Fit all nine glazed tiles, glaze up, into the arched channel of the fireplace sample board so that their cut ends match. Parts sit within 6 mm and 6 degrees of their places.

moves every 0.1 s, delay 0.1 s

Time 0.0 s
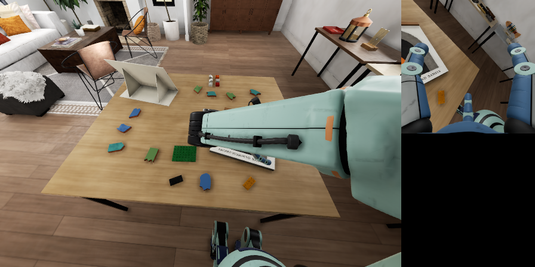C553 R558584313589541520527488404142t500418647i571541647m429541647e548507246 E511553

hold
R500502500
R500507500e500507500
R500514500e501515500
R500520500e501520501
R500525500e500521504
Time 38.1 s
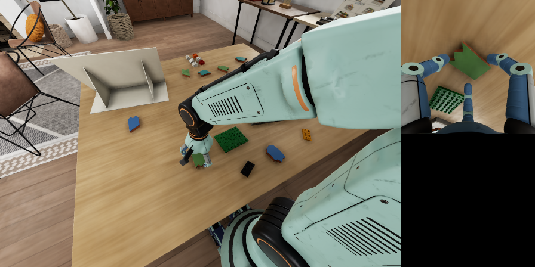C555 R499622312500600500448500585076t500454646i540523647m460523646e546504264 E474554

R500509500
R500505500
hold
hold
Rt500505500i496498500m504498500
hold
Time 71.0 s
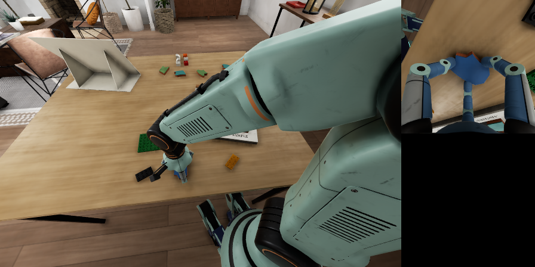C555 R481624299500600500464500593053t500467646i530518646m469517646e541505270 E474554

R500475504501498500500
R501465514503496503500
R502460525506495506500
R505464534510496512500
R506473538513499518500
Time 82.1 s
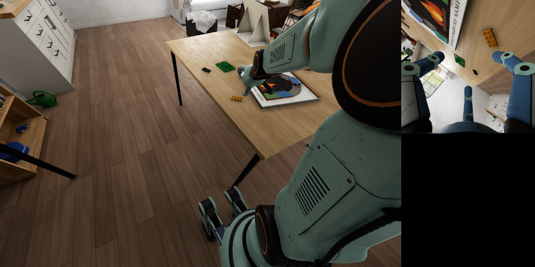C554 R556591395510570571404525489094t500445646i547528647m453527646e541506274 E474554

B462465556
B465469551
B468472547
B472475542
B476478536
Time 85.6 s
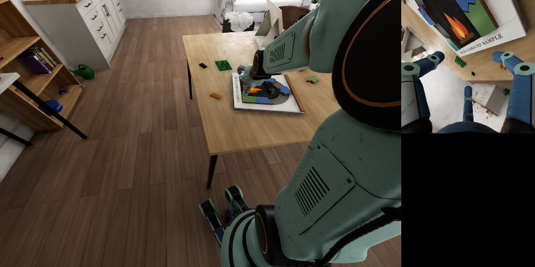C555 R556591395510570571404526489094t500445646i547528647m453527646e542506274 E474554

B491469499
B491468499
B491468500
B491467500
B490466499
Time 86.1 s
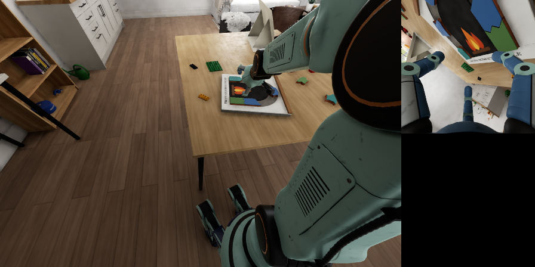C555 R556591395510570571404526489094t500445646i547528647m453527646e540506273 E474554

B489465499
B489465499
B490464500
B490463500
B489463499
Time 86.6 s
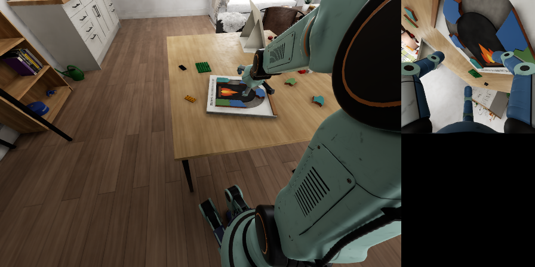C555 R556591395510570571404525489094t500445646i547528647m453527646e542506274 E474554

B489462499
B489462499
B489462500
B488460500
B488459499
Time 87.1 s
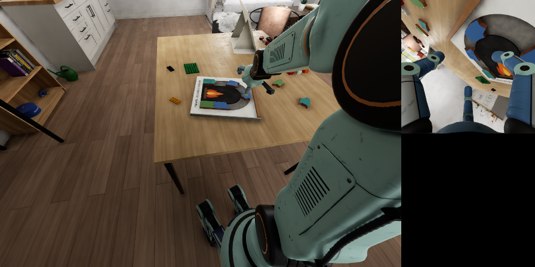C555 R556591395510570571404526489094t500445646i547528647m453527646e542506274 E474554

B488460499
B488460499
B488459499
B488459499
B488459500
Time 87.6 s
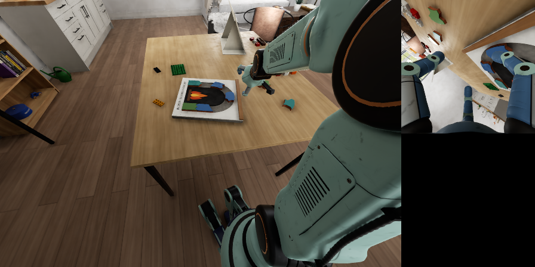C555 R556591395510570571404525489094t500445646i547528647m453527646e542506274 E474554

B488459500
B488458499
B488459499
B488459499
B488459500
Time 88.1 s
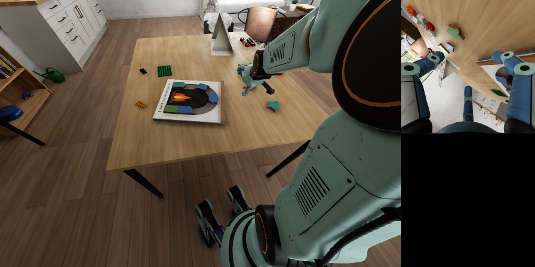C555 R556591395510570571404525489094t500445646i547528647m453527646e542506274 E474554

B488459500
B487458499
B488459499
B488459499
B488459499
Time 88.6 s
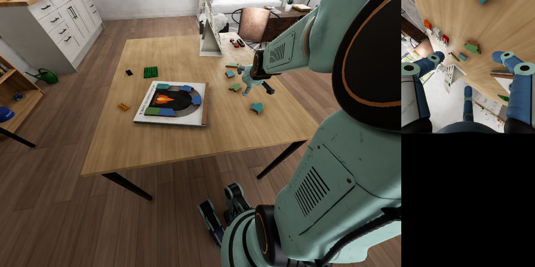C555 R556591395510570571404526489094t500445646i547528647m453527646e542506274 E474554

B488460499
B488460500
B489461500
B489461499
B489462499
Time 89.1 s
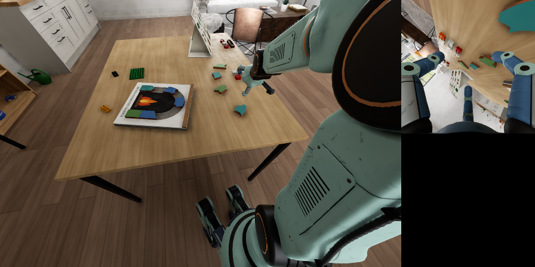C555 R556591395510570571404525489094t500445646i547528647m453527646e542506274 E474554

B489462500
B489462500
B489463499
B489463499
B489464499
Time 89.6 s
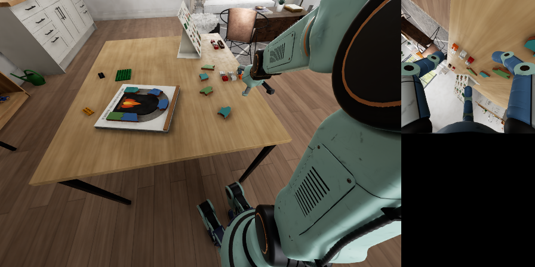C555 R556591395510570571404526489094t500445646i547528647m453527646e540506273 E474554

B489464500
B490465500
B490466499
B490466499
B490467499
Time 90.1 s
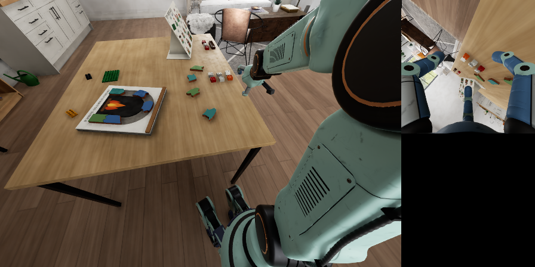C555 R556591395510570571404525489094t500445646i547528647m453527646e542506274 E474554

B491468500
B491469500
B491470500
B491471499
B492472499
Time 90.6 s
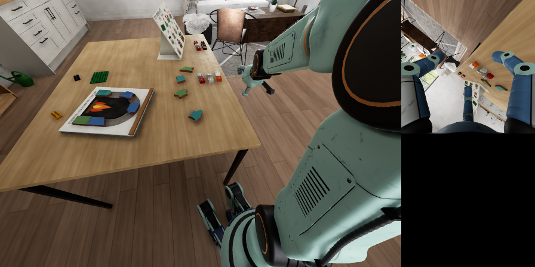C555 R556591395510570571404525489094t500445646i547528647m453527646e542506274 E474554

B492473499
B492474500
B493475500
B493476500
B493477499
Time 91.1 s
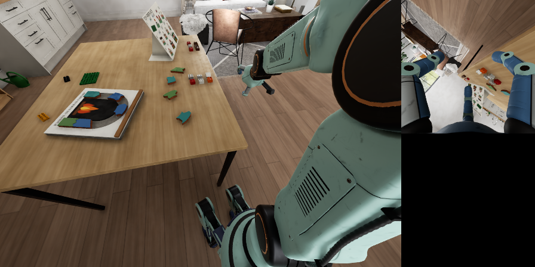C555 R556591395510570571404525489094t500445646i547528647m453527646e542506274 E474554

B494478499
B494479500
B494480500
B494482500
B495483500
